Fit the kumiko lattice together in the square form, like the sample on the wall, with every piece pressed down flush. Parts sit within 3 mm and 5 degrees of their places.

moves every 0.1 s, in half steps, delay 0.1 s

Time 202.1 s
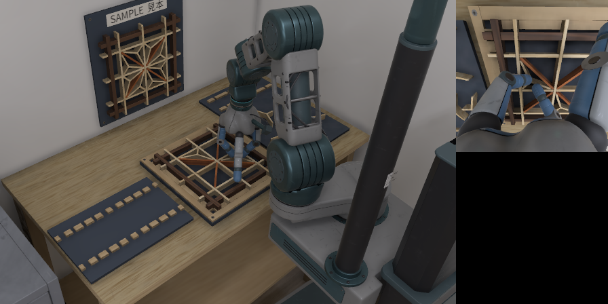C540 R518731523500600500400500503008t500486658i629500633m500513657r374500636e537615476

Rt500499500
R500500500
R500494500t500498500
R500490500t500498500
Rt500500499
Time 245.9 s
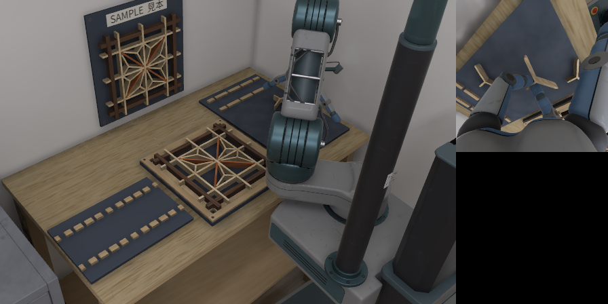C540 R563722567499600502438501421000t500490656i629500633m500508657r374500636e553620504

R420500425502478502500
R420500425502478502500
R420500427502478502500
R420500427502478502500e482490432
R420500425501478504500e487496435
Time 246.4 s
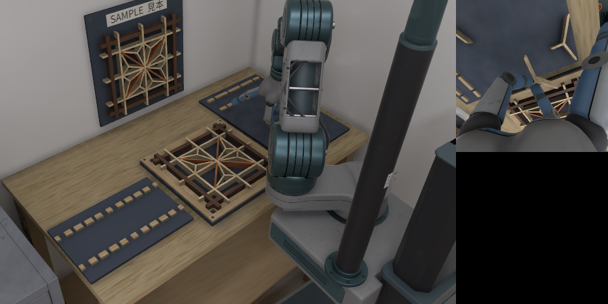C540 R542722548496600505455503411000t500490656i629500633m500508657r374500636e545615486

R420500425501478504500
R420500427502478502500
R419500429502478502500
R420498427501478504500
R422500425501478504500
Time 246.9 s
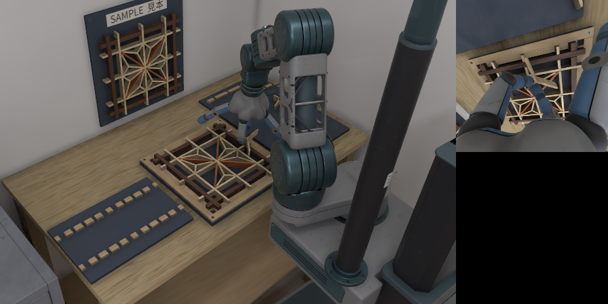C540 R520722528493600506474504403000t500490656i629500633m500508657r374500636e542613470

R420500427501476504500
R421504429501478504500
R428508434499480504500
R449520454500486502500
R472528475
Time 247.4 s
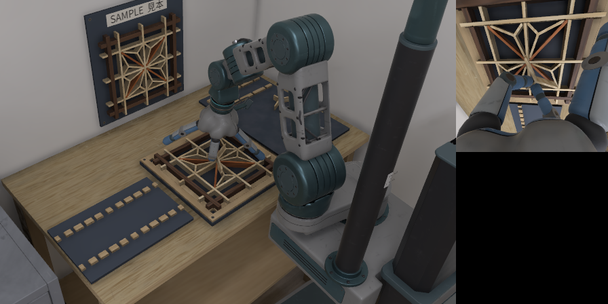C540 R499723509489599505494504400000t500490656i629500633m500508657r374500636e539613460

R490520490500498502500
hold
hold
hold
hold
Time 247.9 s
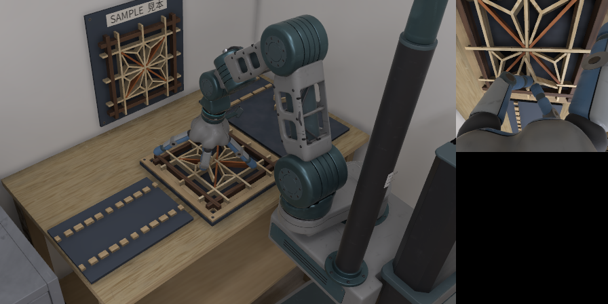C540 R495727506488599505497504400000t500490656i629500633m500508657r374500636e537614461

R502502502498500502500
R502504502491498503500
R500506502487498502500
R500508502486498501500
R500508502490500500500
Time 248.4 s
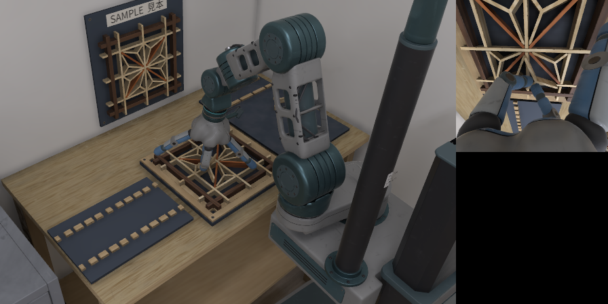C540 R495728506487599499498498400000t500490656i629500633m500508657r374500636e536614464

R500510502494500501500
R501508496
R503504492500496500500
R504502489
R502502488500496500500
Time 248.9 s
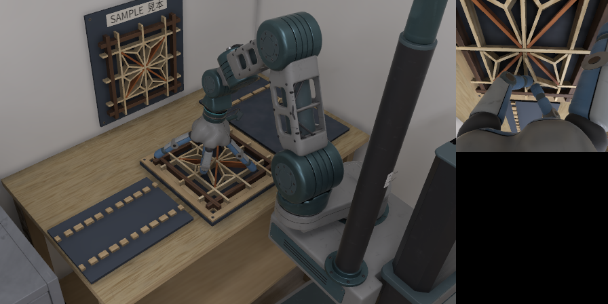C540 R496730505486599494500494400000t500490656i629500633m500508657r374500636e535615467

R501504494
R500506500
R501504504500502500500
R503502507498506498500
R501502506497506493500
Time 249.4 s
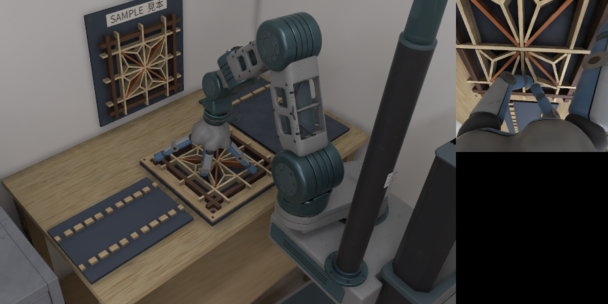C540 R496731504486599494500494400000t500490656i629500633m500508657r374500636e535615467

R495504503496502487500
R494506501494500487500
R494504501496500489500
R498502502497500493500
hold
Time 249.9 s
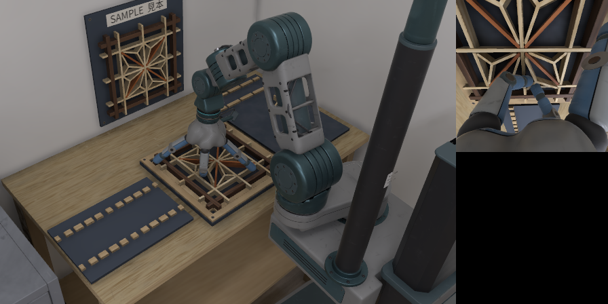C540 R495732505496599491497490401000t500490656i629500633m500508657r374500636e531617470

hold
hold
hold
Rt500493503m500506501
Rt500490504
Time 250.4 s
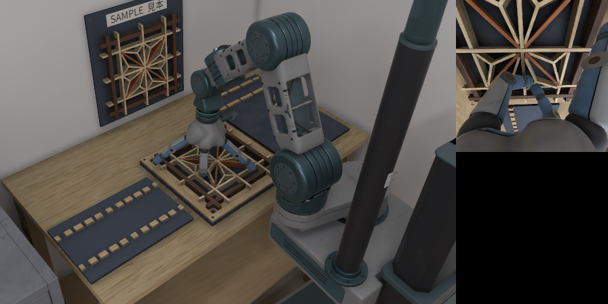C540 R495732505496599490497490401000t500490656i629500633m500509657r374500636e531617471

Rt500488504m500506500
Rt500489503m500504500
Rm500500499
Rt500494502
Rt500497502m500498500
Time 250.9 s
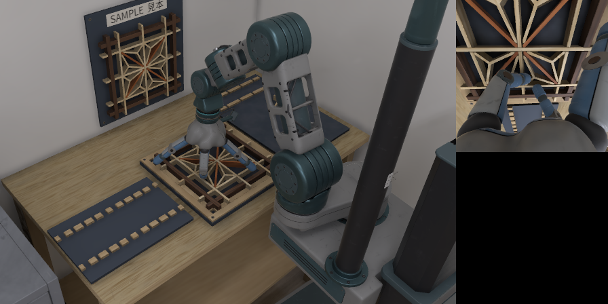C540 R495731504496599490497490401012t500483658i629500633m500514657r374500636e531617470

Rt500500502
Rt500502502
Rt500503501
Rt500503500
Rt500501499
Rt500499498
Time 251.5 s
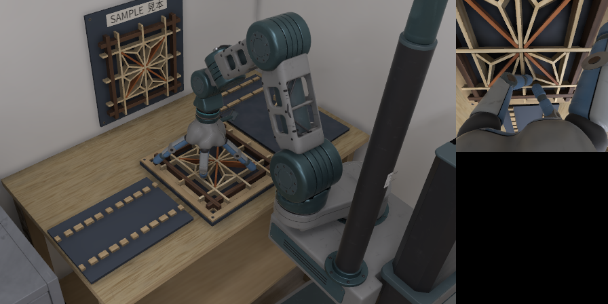C540 R495732505496599490497490401006t500488659i629500633m500513657r374500636e531617471

R502498500502500498500t500498498
R508494499509500497500t500498499
R514494499513498496500m500501500
R519496497513498494500t500499501
R514502499511500496500t500500501
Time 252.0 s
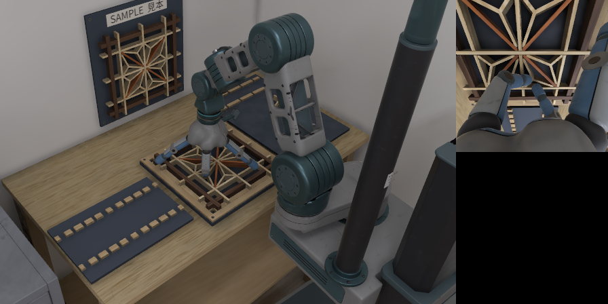C540 R498731505499600496497496400008t500486657i629500633m500513657r374500636e531616468

R508506499
R504506499
R500504500
R500500500
R500494500t500499501m500500501
R500490500t500498501
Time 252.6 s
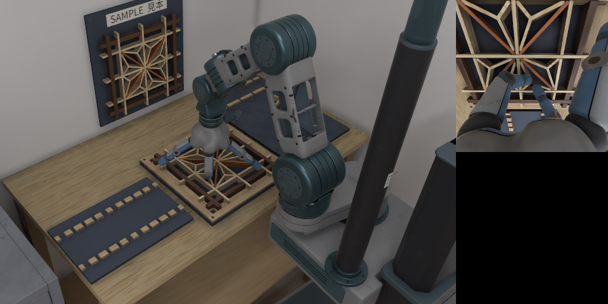C540 R499731505500600500497500400008t500487658i629500633m500514657r374500636e532616465

Rt500499500
hold
Rt500501500
Rt500501500
R500496500
R503480505
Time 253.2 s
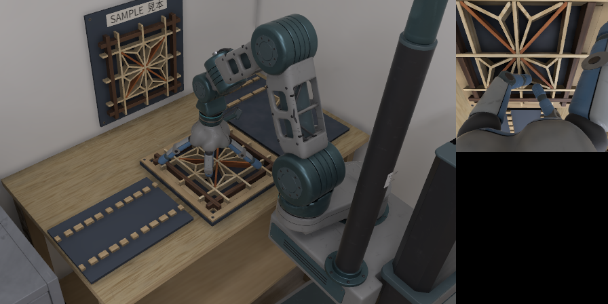C540 R499730505500600500497500400009t500486658i629500633m500514658r374500636e533615464

R508464514500502500500
R523464543500508500500e516498503
R538478574500516500500
R547490590500520500500
R550498594500520500500
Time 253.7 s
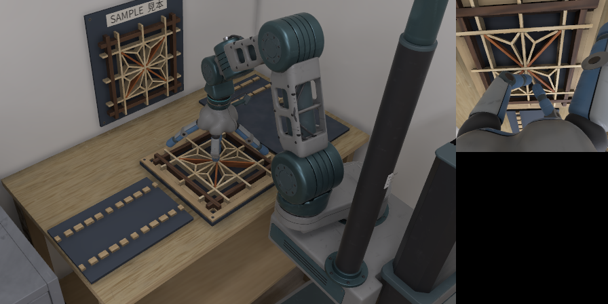C540 R505723516500600500489500401008t500486658i629500633m500514658r374500636e536615465

R551500592500520500500
R550500594500522500500
R550500594500522498500
R548500594500522498500
R549500592500522500500
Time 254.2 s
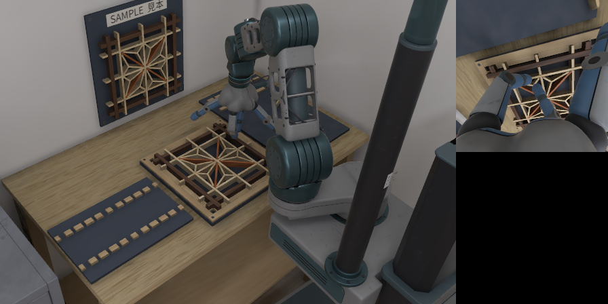C540 R518723540500600500470500404008t500486658i629500633m500514658r374500636e537617482

R549500592502522500500e510520567
R551500592502522500500e513526565
R551500592502522500500
R550500594500522500500
R548500594500520500500
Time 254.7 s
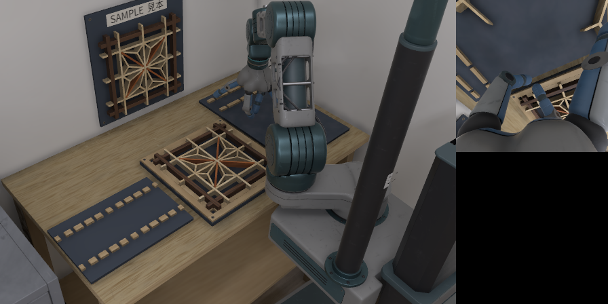C540 R532723565500600500452500412008t500486658i629500633m500514658r374500636e540622501

R549500592502520500500
R549500592502522500500
R551500592502522500500
R550502594502522500500
R547508590502520500500
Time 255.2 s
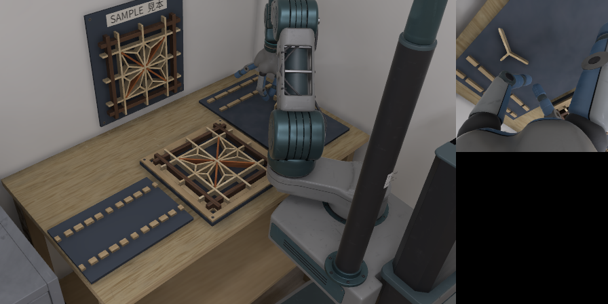C540 R545723590500600499436500424008t500486658i629500633m500514658r374500636e545630521

R543516581502518500500e525544565
R527528552502512500500
R512534522502506500500
R503524505
hold
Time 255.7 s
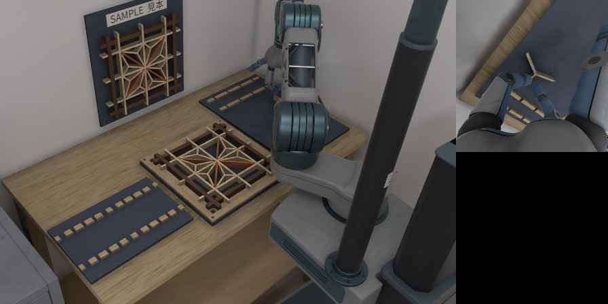C540 R553729604500600500427500432008t500486658i629500633m500514658r374500636e551639536

hold
R498500498
hold
hold
R500500500
R500504500
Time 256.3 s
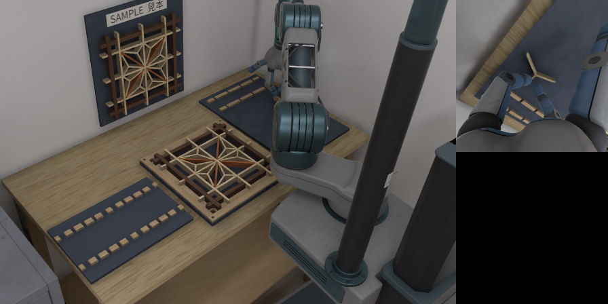C540 R553730604500600500427500432008t500486658i629500633m500514658r374500636e551639536

R502508498
R502512498
R502512498
R500510498
R500510500
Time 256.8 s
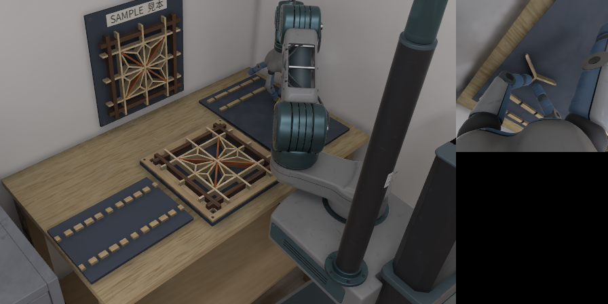C540 R553732603500600500427500432008t500486658i629500633m500514658r374500636e551640536

R500512500
R500512500
R500510500
R500508500
R500508500
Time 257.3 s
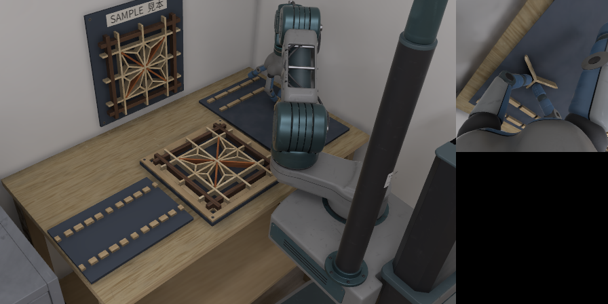C540 R553735603500600500427500432008t500486658i629500633m500514658r374500636e551641537

R500504500
hold
hold
Rt500504500m500494498
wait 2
Rt500503499m500496499
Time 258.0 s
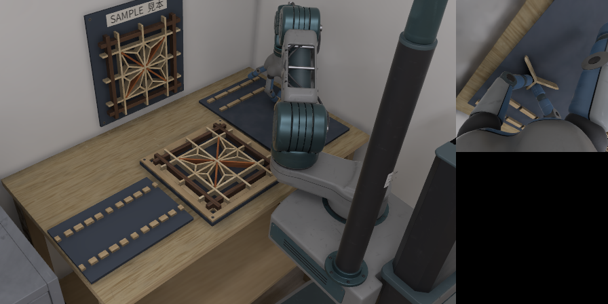C540 R553736603500600500427500432003t500489658i629500633m500510657r374500636e551641537

Rt500504498m500494498
Rt500505497m500492496
Rm500490495
Rt500506496m500489494
Rt500507496m500489494
hold
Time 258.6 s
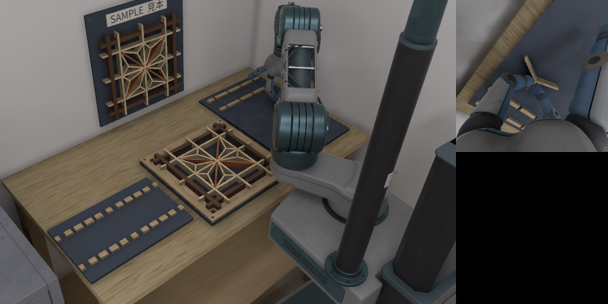C540 R553736603500600500427500432000t500490658i629500633m500509657r374500636e551641537

hold
R500484500
R498468498500498500500
R492448488500492500500
R480438476502486500500
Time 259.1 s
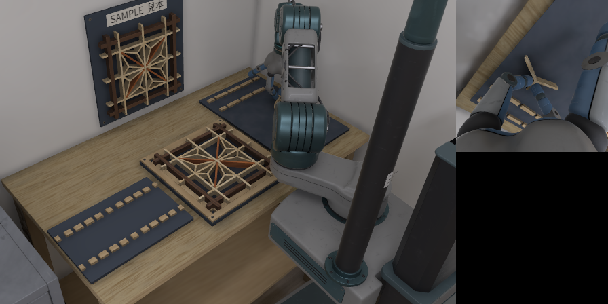C540 R553732603500600500427500431000t500490657i629500633m500508657r374500636e551640536

R458450448502480502500
R440472424504476503500
R430488414504474503500e466468415
R428496412504472503500
R431500411502472502500
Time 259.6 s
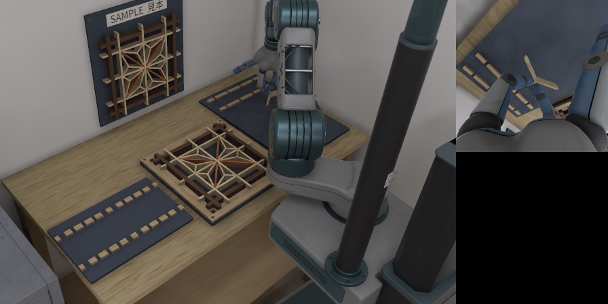C540 R541722589498600503441502419000t500490657i629500633m500508657r374500636e545629520

R430500412502472502500
R430500412502472502500
R429500410501472504500
R431500411501474504500
R430500412501472504500
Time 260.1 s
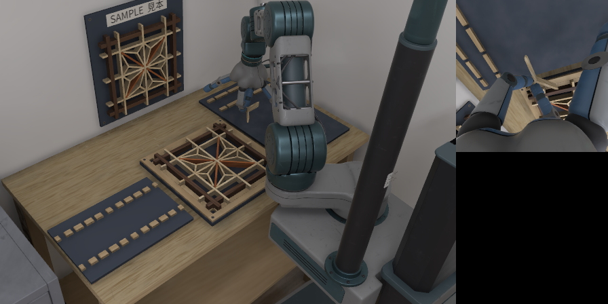C540 R522722565494600505464503407000t500490657i629500633m500508657r374500636e538622500

R430500412501472504500
R430500414501472504500
R432502415502474502500
R435508419502476502500e484500451
R456520441499482504500e491506468
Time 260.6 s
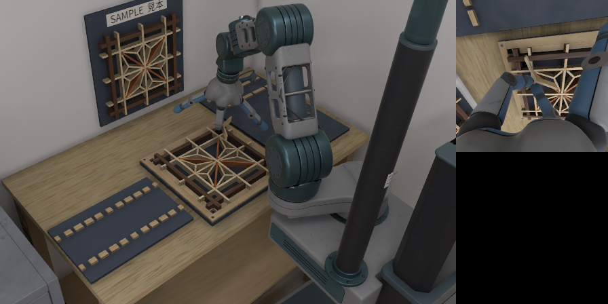C540 R503722543490599506488504401000t500490657i629500633m500508657r374500636e534618484

R477526470
R492520490
R496508497500498500500
hold
hold
